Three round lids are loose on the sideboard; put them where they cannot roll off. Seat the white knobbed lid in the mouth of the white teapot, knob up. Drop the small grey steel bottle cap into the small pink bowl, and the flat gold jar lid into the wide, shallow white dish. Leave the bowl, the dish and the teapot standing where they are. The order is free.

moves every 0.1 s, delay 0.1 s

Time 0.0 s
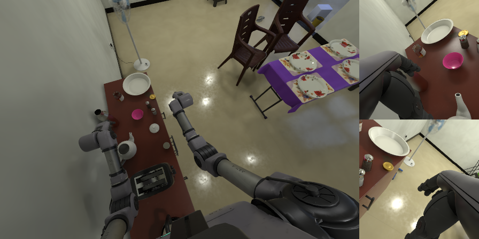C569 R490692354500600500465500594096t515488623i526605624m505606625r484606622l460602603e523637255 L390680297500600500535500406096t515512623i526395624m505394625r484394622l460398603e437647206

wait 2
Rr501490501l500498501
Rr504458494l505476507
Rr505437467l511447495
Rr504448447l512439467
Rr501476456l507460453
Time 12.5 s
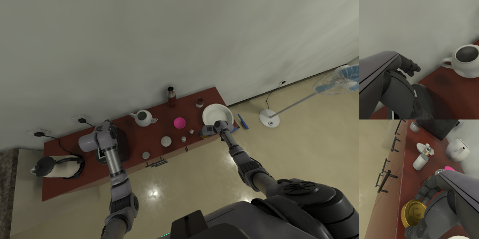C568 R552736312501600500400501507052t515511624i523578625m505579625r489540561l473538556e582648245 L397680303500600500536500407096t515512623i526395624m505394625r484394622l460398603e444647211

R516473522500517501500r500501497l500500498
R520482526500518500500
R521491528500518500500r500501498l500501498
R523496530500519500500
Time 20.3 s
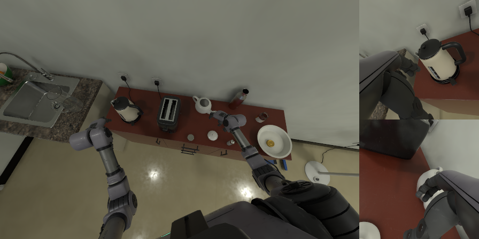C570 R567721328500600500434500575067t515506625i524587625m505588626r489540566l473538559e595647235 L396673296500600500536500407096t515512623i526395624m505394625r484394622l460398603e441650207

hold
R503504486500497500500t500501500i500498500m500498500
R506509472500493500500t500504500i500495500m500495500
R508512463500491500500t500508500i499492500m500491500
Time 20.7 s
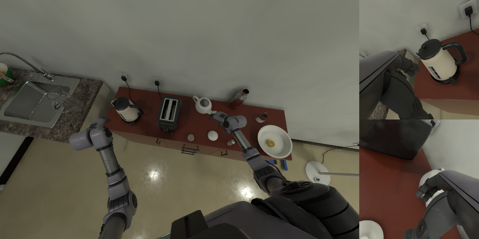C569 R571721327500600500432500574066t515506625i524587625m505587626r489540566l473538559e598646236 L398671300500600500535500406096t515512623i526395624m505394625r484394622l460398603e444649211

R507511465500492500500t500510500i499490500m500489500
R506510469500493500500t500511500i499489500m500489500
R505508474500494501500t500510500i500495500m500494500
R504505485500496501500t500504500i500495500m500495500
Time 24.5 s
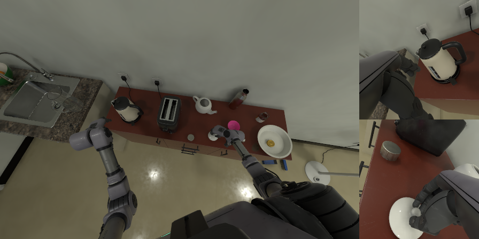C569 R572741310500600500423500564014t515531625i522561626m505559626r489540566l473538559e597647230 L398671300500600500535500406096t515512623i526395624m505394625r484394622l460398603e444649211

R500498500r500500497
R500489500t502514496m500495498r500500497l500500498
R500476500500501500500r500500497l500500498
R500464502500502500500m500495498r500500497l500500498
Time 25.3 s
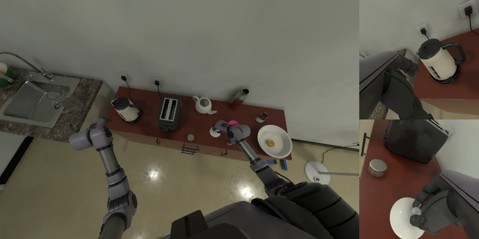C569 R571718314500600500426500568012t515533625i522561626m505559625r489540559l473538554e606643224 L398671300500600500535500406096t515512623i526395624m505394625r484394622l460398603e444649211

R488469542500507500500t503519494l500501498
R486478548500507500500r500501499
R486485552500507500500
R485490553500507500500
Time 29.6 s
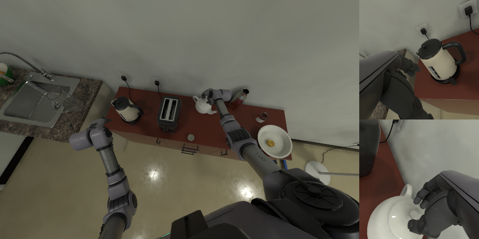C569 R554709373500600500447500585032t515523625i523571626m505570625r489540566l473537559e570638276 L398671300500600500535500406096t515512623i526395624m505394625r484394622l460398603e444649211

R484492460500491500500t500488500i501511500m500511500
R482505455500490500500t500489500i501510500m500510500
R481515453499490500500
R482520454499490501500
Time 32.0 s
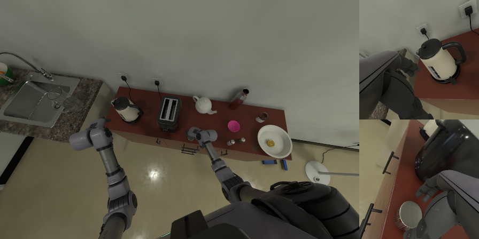C569 R526739305500600500413500549066t515506625i524587626m505587625r489540566l473537560e563653225 L398671300500600500535500406096t515512623i526395624m505394625r484394622l460398603e444649211

R500509500
hold
hold
hold
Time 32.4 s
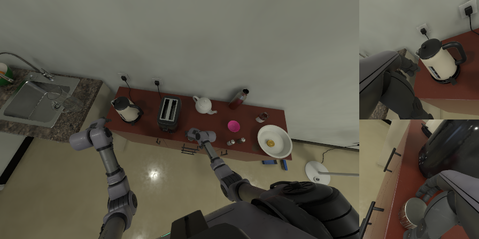C569 R525744305500600500413500549066t515506625i524587626m505587625r489540566l473537560e562653228 L398671300500600500535500406096t515512623i526395624m505394625r484394622l460398603e444649211

Rt500502500i500499500m500497500
Rt500503500i500497500m500495500
Rm500495500
Rt500503500m500495500
Rt500503500i500497500m500495500
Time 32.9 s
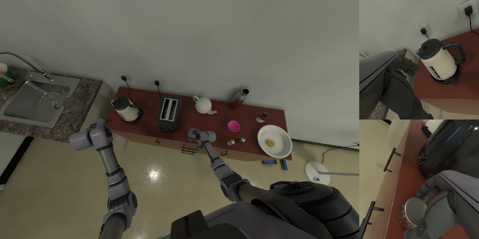C569 R525744305500600500413500549060t515508625i524585626m505582625r489540566l473537560e562653228 L398671300500600500535500406096t515512623i526395624m505394625r484394622l460398603e444649211

Rt500503500m500495500
Rt500503500i500497500m500495500
Rt500503500i500496500m500495500
Rt500504500i500496500m500495500
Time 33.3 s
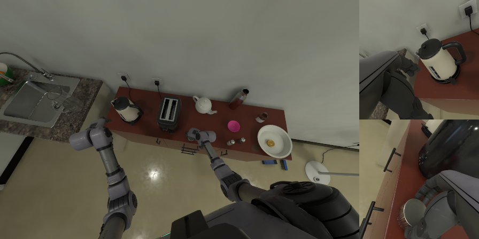C569 R525744305500600500413500549053t515511625i524582626m505577625r489540566l473537560e562653228 L398671300500600500535500406096t515512623i526395624m505394625r484394622l460398603e444649211

Rt500499500i500495500m500500499
Ri499494500m500501500
Ri499494500
Ri500497499
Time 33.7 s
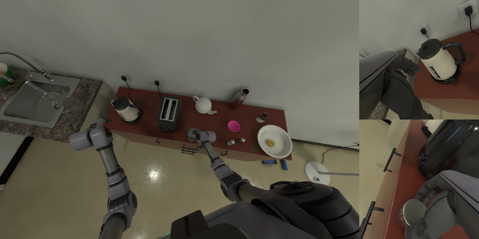C569 R525744305500600500413500549051t515510625i523575626m505576625r489540566l473537560e562653228 L398671300500600500535500406096t515512623i526395624m505394625r484394622l460398603e444649211

Rt501508499i500497499m500497499l500500499
Rt501516498i500495498m500494498r500500497l500500498
Rt501520498i499492499m500492498l500500497
R502494500t501517498i499490498r500500497
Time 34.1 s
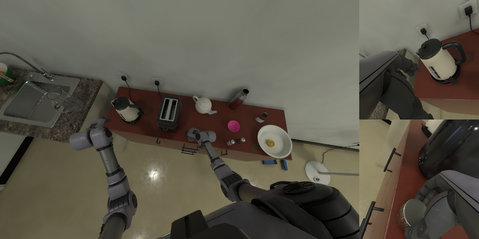C569 R525744305500600500413500549047t515513624i523576625m505575625r489540564l473537558e562653228 L398671300500600500535500406096t515512623i526395624m505394625r484394622l460398603e444649211

R505484501500501500500t501518498i499488498m500491498r500500497l500500498
R514478504500503500500l500500498
R527475507500504500500r500500497l500500498
R539478510500505500500
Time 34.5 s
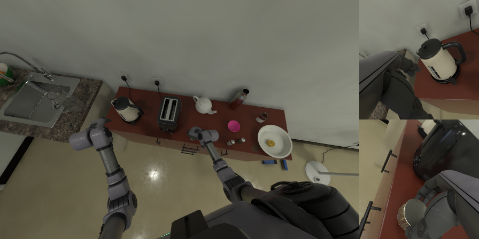C569 R530736306500600500414500552047t514513624i523575625m505574625r489540561l473537555e565653225 L398671300500600500535500406096t515512623i526395624m505394625r484394622l460398603e444649211

R546484511500505500500r500501497l500501498
R550489512499505500500
R552492514500506500500
R552494514500506500500t502518497r500501498l500501498
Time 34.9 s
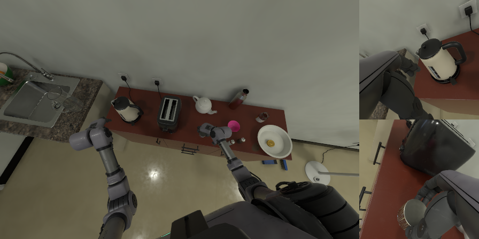C569 R550730311500600500419500558047t514513624i523575625m505574625r488541558l473538553e581652225 L398671300500600500535500406096t515512623i526395624m505394625r484394622l460398603e444649211

R552495513500505500500
R551495513500505500500
R552495513500506500500
R550495513500506500500r500501500l500501499
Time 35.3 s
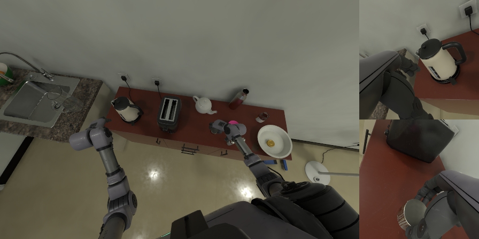C569 R575727317500600500424500566047t514513624i523575625m505574625r488542556l472539552e604644231 L398671300500600500535500406096t515512623i526395624m505394625r484394622l460398603e444649211

R551494513500505500500
R550494513500505500500
R551494513500505500500
R547495512500505500500
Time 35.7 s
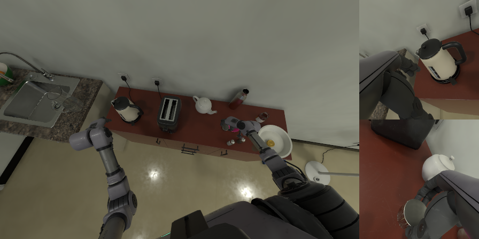C569 R594725322500600500429500571047t514513624i523575625m505574625r488543556l472540551e614637236 L398671300500600500535500406096t515512623i526395624m505394625r484394622l460398603e444649211

R544495511501505500500
R537496509500504499500
R530497507500503499500
R520498506500502500500
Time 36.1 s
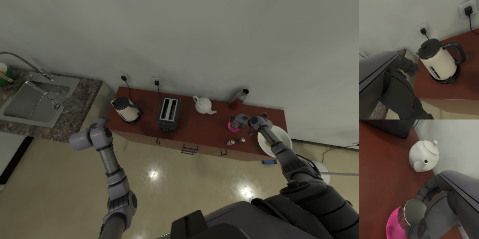C570 R609724324500600500434500575047t514513624i523575625m505574625r488543556l472540551e618632240 L396673296500600500536500407096t515512623i526395624m505394625r484394622l460398603e441650207

R509499503500501500500
hold
hold
hold
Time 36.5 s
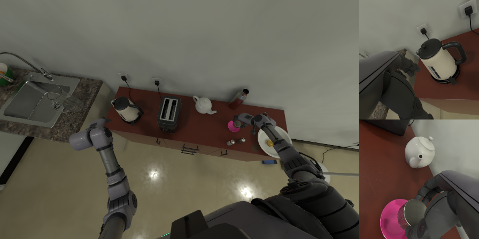C569 R615723328500600500435500576047t514513624i523575625m505574625r488543556l472540551e622629245 L398671300500600500535500406096t515512623i526395624m505394625r484394622l460398603e444649211

R500511499t503518498
R499523497
R498526498
R499524499
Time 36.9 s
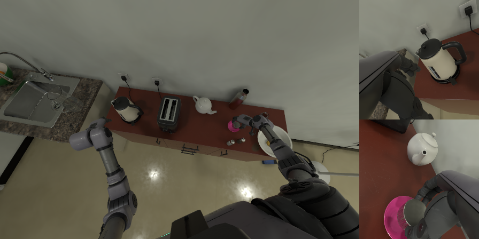C569 R615729327500600500435500576047t515513624i523575625m505574625r488543556l472540551e619631247 L398671300500600500535500406096t515512623i526395624m505394625r484394622l460398603e444649211

R500519501
R500514500
R500508500
hold
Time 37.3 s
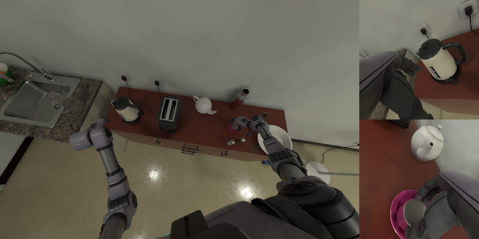C569 R615737327500600500435500576047t516512624i523575625m505574625r488543556l472540551e611635254 L398671300500600500535500406096t515512623i526395624m505394625r484394622l460398603e444649211

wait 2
Rt500509499i500495499m500496499
Rt499500500i500499500m500499500
Rt500499500i500501500m500501500
hold
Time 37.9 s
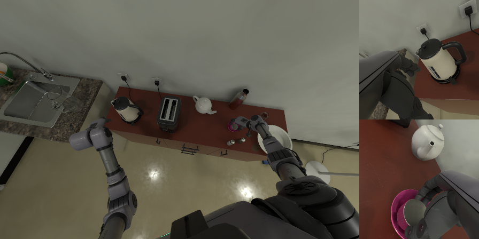C569 R615737327500600500435500576048t515511624i523575625m505574625r488543556l472540551e611635254 L398671300500600500535500406096t515512623i526395624m505394625r484394622l460398603e444649211

Rt501500500i500501500m500501500
Ri500501500m500501500
Rt500496500i501506500m500506500
Rt500494500i501509500m500509500r500498505l500499504
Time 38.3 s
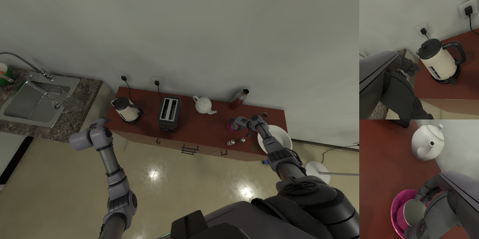C569 R615737327500600500435500576051t516510624i523577625m505576625r488543556l472540551e611635254 L398671300500600500535500406096t515512623i526395624m505394625r484394622l460398603e444649211

Rt500496500i501507500r500499505l501497505
Rt499500500r500499505l501498506
R500493500t500503500r500499505l500499505
R500480500r500499505
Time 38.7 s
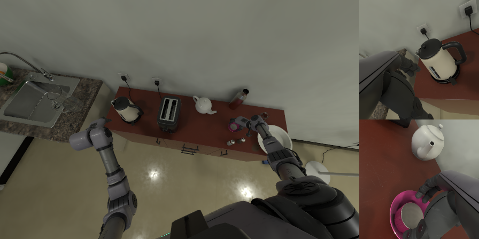C569 R615736327500600500435500576063t515506624i524585625m505584625r488541561l473537556e612635253 L398671300500600500535500406096t515512623i526395624m505394625r484394622l460398603e444649211

R502468499t500502500r500499504l500500502
R501458500l500500501
R500455501
R499460500
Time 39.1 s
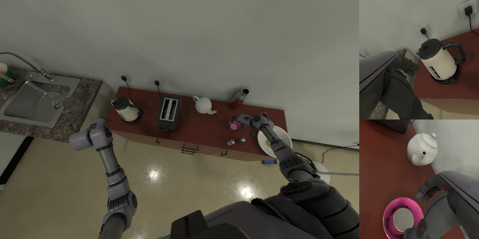C569 R615721327501600500435500576061t515508624i524585625m505584625r489540566l473538559e625627243 L398671300500600500535500406096t515512623i526395624m505394625r484394622l460398603e444649211

R499471500
R500486500
R500497500
hold
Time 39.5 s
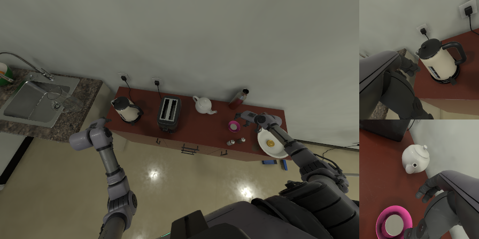C569 R615711327500600500435500576061t515508624i524585625m505584625r489540566l473538559e631620241 L398671300500600500535500406096t515512623i526395624m505394625r484394622l460398603e444649211

hold
hold
hold
hold
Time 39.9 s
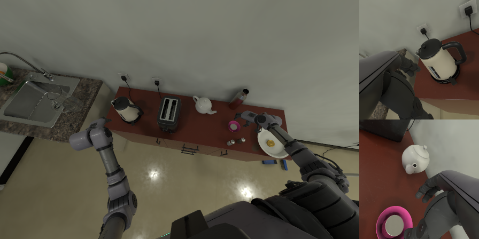C569 R615711327500600500435500576061t515508624i524585625m505584625r489540566l473538559e631621241 L398671300500600500535500406096t515512623i526395624m505394625r484394622l460398603e444649211

hold
hold
hold
hold
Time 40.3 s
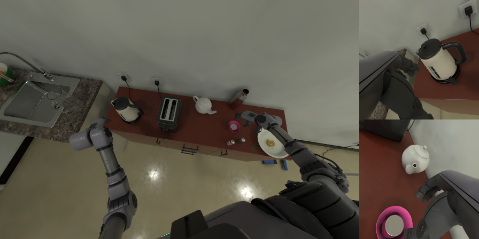C569 R615711327500600500435500576061t515508624i524585625m505584625r489540566l473538559e631621241 L398671300500600500535500406096t515512623i526395624m505394625r484394622l460398603e444649211

done
